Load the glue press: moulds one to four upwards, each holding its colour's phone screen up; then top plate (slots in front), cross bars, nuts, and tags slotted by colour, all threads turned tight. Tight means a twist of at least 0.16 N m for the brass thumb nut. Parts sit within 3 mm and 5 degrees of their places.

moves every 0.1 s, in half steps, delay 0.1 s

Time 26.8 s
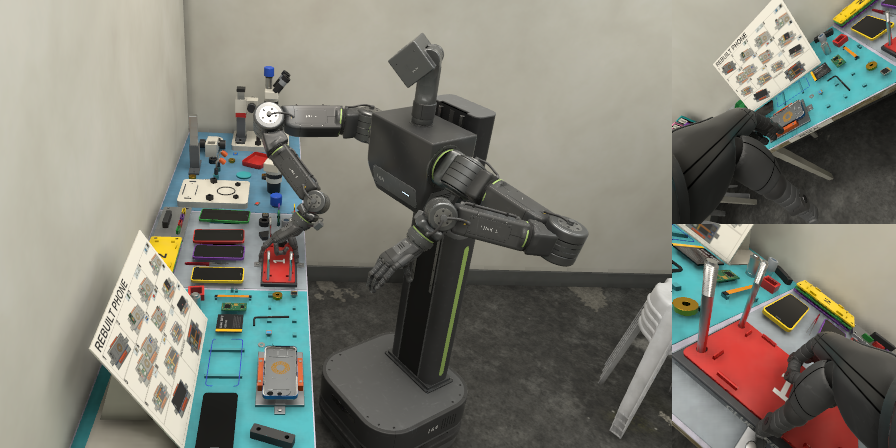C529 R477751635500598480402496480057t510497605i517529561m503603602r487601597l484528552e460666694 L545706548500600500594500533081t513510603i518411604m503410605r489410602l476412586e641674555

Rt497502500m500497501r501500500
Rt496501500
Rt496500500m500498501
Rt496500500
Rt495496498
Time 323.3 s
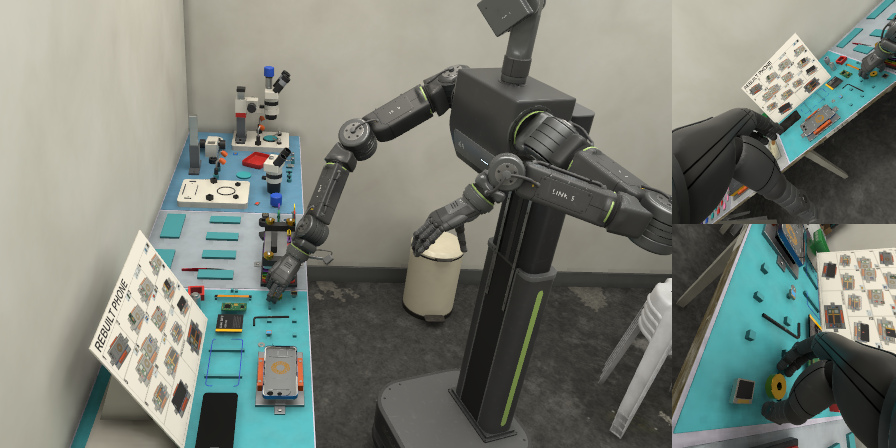C529 R477753595471594519456504410038t513514605i519565605m505564605r492533556l482533550e526661657 L562661514500600500600500509081t513510603i518411604m503410605r489410602l476412586e657630498

Rt500504500i500495500m500495500
Rt500504500i500495500m500495500
Rt500504500i500494500m500495500
Rt500505500m500495500
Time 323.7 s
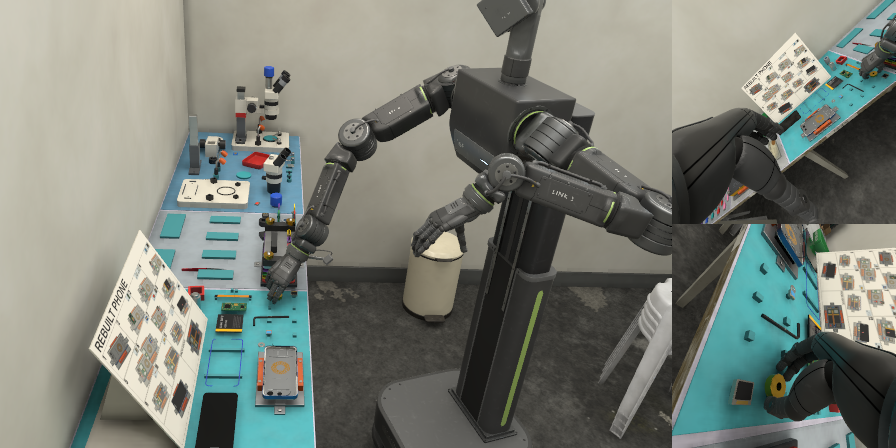C529 R477753594471594519456504410029t513519605i520564606m505557605r492533556l482533550e526661657 L562661514500600500600500509081t513510603i518411604m503410605r489410602l476412586e657630498

Rt500500499i500493500m500499500
hold
Ri500492499
Rt500499500i500491499
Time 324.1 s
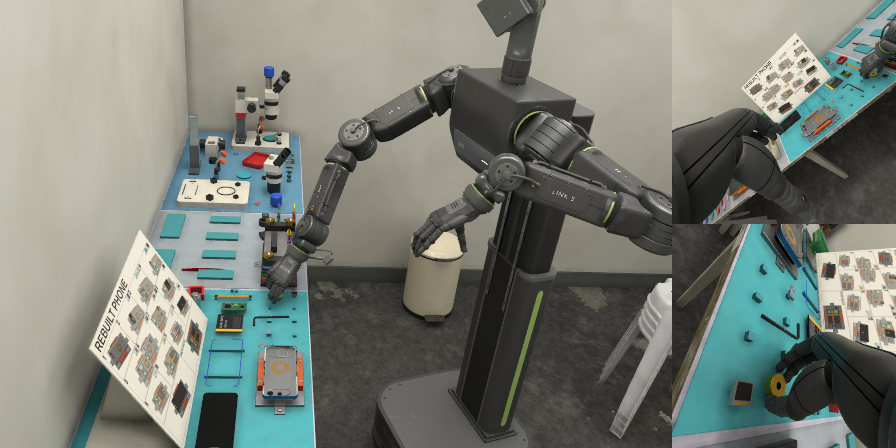C529 R477753594471594519456504410027t513520604i519563606m505556606r492533556l482533550e526661657 L562661514500600500600500509081t513510603i518411604m503410605r489410602l476412586e657630498

hold
Ri501491499
Ri501491499
hold
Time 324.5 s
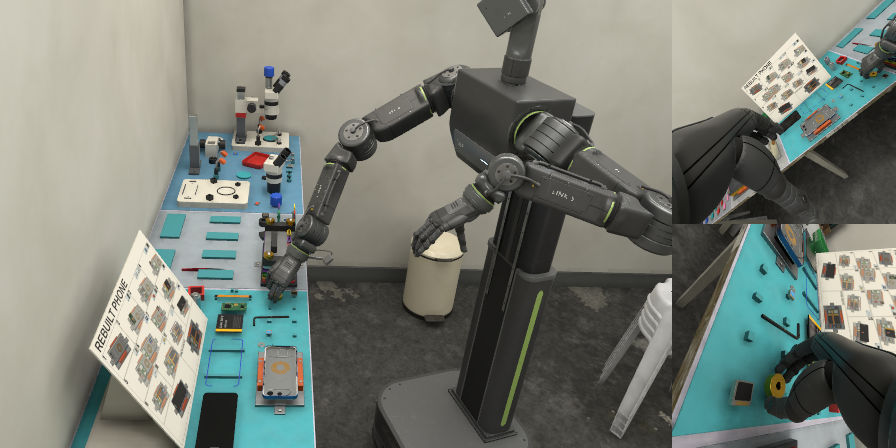C529 R477753594471594519456504410026t513519604i520559606m505556606r492533556l482533550e526661657 L562661514500600500600500509081t513510603i518411604m503410605r489410602l476412586e657630498

Ri500492499
Ri500492499
Ri499491499
Rt500501500i499496499m500499500
